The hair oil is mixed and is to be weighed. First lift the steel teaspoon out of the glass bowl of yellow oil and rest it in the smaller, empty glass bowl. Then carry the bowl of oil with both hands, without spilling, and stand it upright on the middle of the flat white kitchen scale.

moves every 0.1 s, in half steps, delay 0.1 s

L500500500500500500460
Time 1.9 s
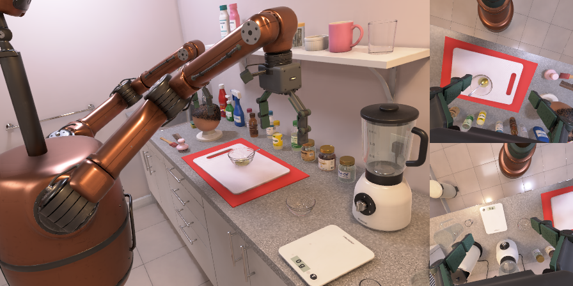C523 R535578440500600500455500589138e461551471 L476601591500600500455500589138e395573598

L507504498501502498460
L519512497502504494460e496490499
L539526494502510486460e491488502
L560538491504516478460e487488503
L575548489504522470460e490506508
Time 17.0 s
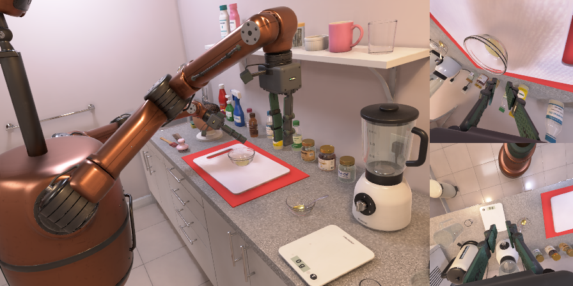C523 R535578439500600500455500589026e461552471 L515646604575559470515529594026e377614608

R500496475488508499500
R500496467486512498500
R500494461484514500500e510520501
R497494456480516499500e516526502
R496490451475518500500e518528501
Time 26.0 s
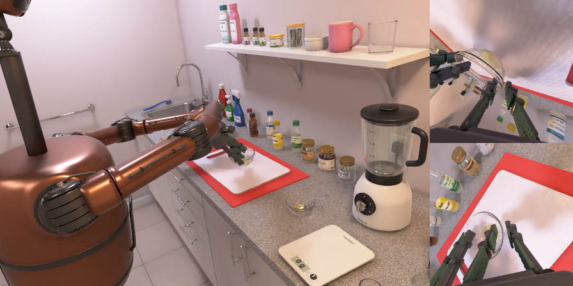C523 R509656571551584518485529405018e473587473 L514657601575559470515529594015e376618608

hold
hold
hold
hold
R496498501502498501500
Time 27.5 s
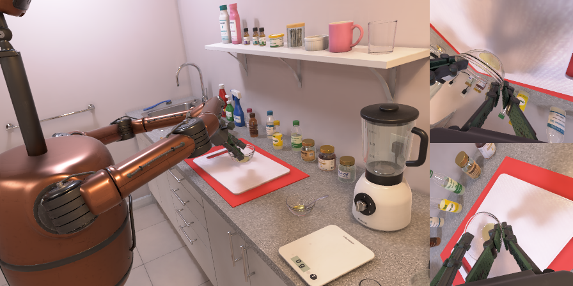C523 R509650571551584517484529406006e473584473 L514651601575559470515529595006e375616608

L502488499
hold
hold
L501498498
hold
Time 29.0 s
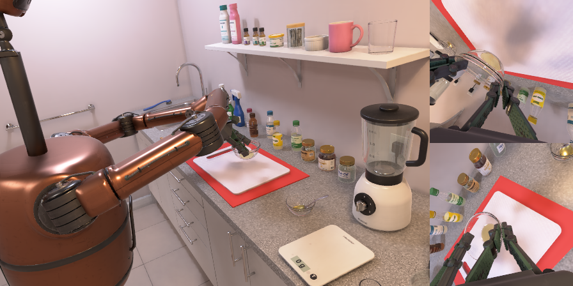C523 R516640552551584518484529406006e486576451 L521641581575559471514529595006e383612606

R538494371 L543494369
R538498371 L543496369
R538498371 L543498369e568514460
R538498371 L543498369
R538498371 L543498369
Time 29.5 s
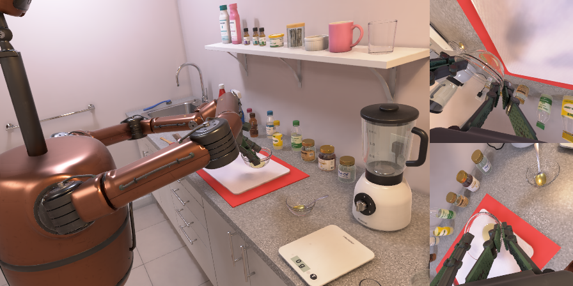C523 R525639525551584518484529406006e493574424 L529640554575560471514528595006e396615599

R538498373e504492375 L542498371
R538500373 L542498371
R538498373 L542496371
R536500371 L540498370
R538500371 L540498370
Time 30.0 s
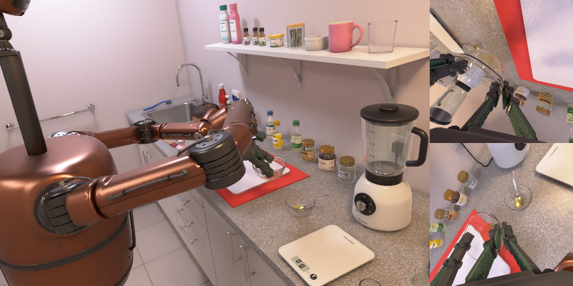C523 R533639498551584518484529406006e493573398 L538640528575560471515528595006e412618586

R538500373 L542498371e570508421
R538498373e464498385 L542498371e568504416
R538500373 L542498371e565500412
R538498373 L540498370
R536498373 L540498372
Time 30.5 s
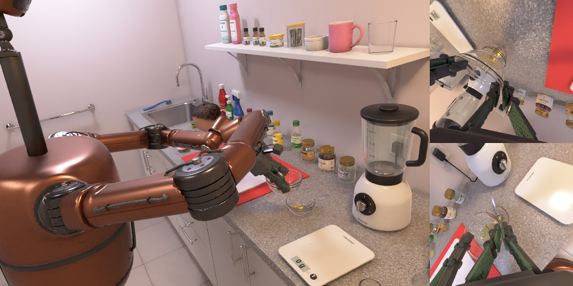C523 R542639472551584517484529406006e485573374 L547640501575560471515528595006e426618568

R536498373 L540498370
R537500375 L542498372
R537502375 L542500372e545488386
R537506375 L542506372e539486382
R537514377 L539512374
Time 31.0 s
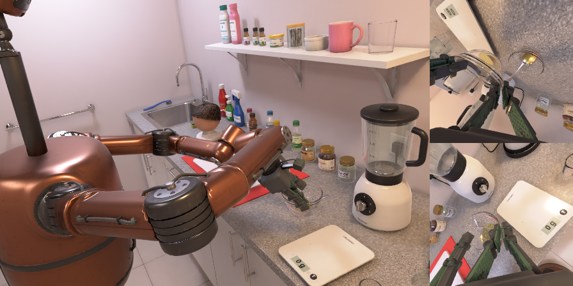C523 R550639445551585517484529406006e474574356 L555640474575560470515528595006e436616545

R533524384 L537522382
R529532398 L534532395
R524538415 L527538412
R517540434 L522540433
R512536454 L515536450
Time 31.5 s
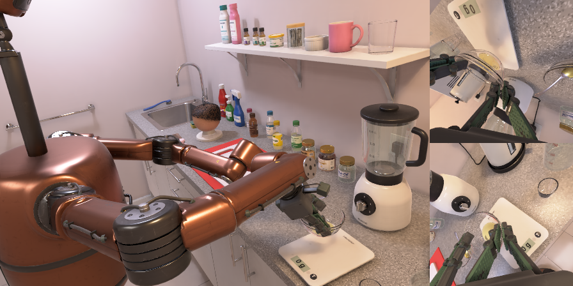C523 R557645422550585517484529406006e466576347 L562646452575560470515528595006e440616521

R508528471 L511528468
R503518482 L507518481
R500510494
hold
L500500500
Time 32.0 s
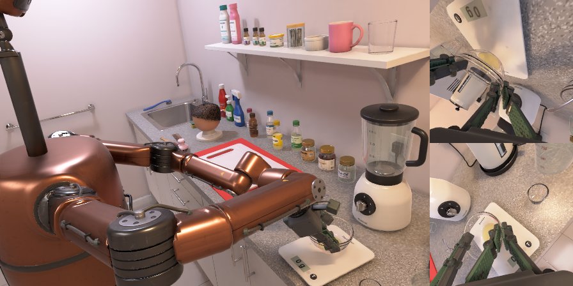C523 R559650417551584517484529406006e465577345 L564651446575559470515529595006e439617514

hold
hold
R497504505 L499502502
R497510505 L499508502
R495516505 L499514502
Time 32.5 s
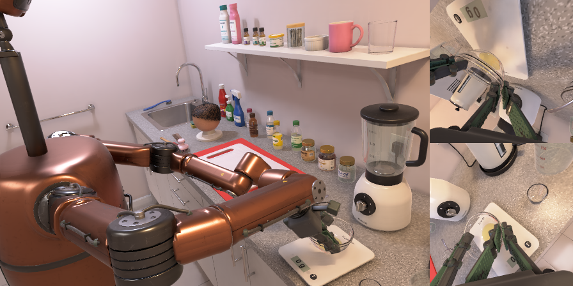C523 R559650416551584517484529406006e465577345 L564651446575559470515529595006e439617514

R495520505e501496502 L499518502
R495520505e501496502 L499518502
R495518505e503500503 L499516502
R495514505 L499512502
L499508502
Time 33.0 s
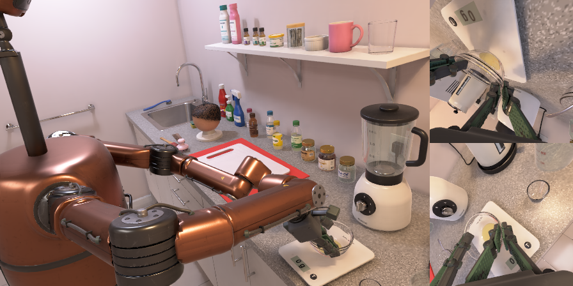C523 R559654417551584517484529406006e466577346 L564655446575559470515528595006e439619514

hold
hold
R497500503502498501520 L499500502498500501519
L499498502
R497498503
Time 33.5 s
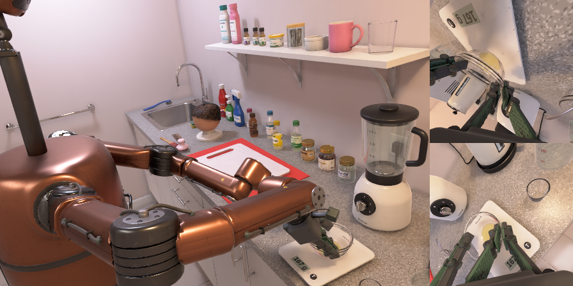C523 R559655417551584517484529406008e466577346 L564656446575559470515529594010e439619514

R498496499500498500500 L499496504
R499486496 L500488506
R498474493 L500474508
R497450487 L500452516
R495430480500500500534 L498430522e509464536
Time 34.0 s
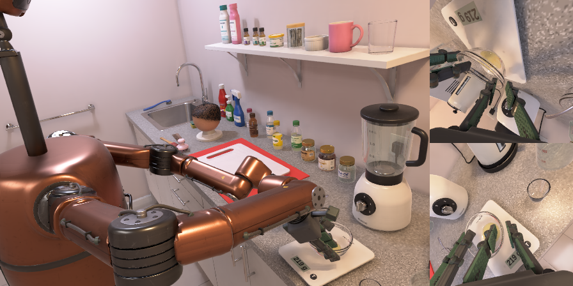C523 R559652416551584518485529406026e465576345 L564653447575559470515530594025e439618515

R488408474 L490408530e509456552
R481396470 L481398534500500500535e508454562
R476398475 L472404534e504462563
R475414477 L469418531e502468556
R481436485 L475440522500500500500
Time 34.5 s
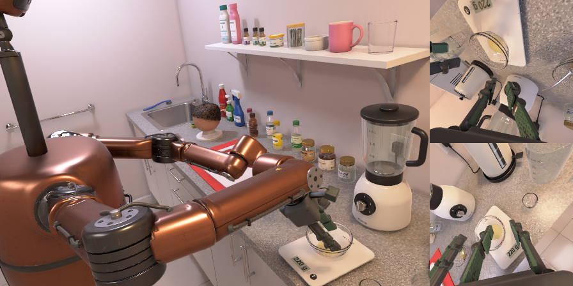C523 R555633411551584518485530406055e457571340 L561635453575559470515529594034e441610527

R489456489 L483460516
R493476494 L489478510
hold
hold
hold
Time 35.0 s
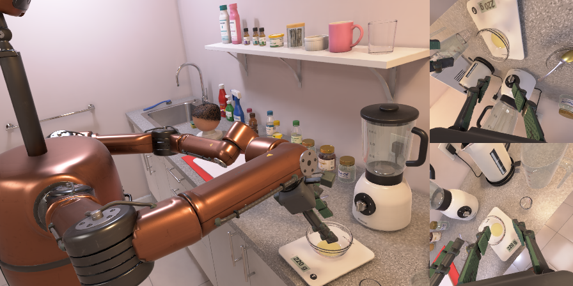C523 R553626409550584518485529406060e455570339 L558628455575559470515529594060e440608531

hold
hold
hold
R498498501
hold
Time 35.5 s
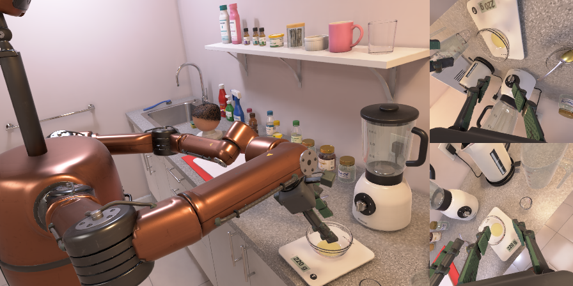C523 R554626409550584518485529406060e455570339 L558628456575559470515529594060e440608531

hold
hold
hold
hold
hold
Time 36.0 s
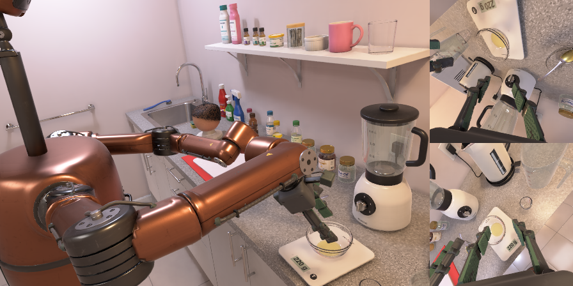C523 R553626409550584518485529406060e455570339 L558628456575559470515529594060e440608531

hold
hold
hold
hold
L499498502
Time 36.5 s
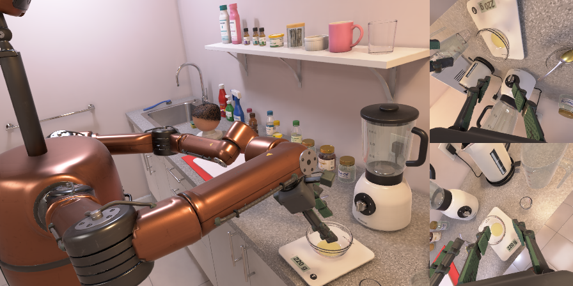C523 R553626409550584518485529406060e455570339 L558628456575559470515529594060e440608531

hold
hold
hold
hold
hold
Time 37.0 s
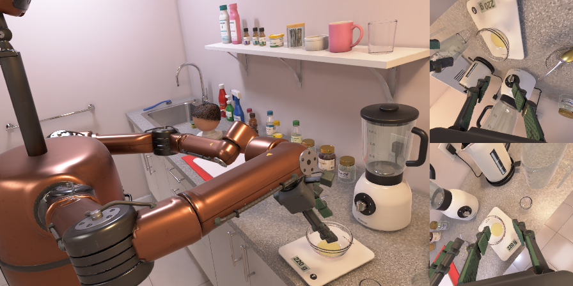C523 R553626409550584518485529406060e455570339 L558628456575559470515529594060e440608531

done
